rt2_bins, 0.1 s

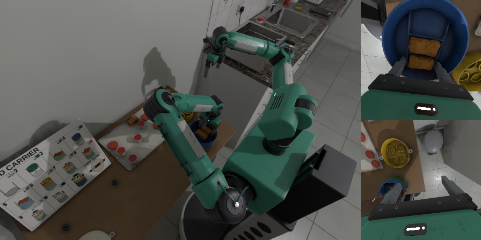R 525 -339 310, 0 0 -100, 0 -100 0, 110. L 373 -148 88, 0 0 -100, 100 -5 0, 79. Base. Camera 93 538 1034, 36 -52 -78, -76 -65 8

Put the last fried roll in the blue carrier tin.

0 128 128 128 128 128 128 0 129 129 140 128 128 128 71 128 128 128
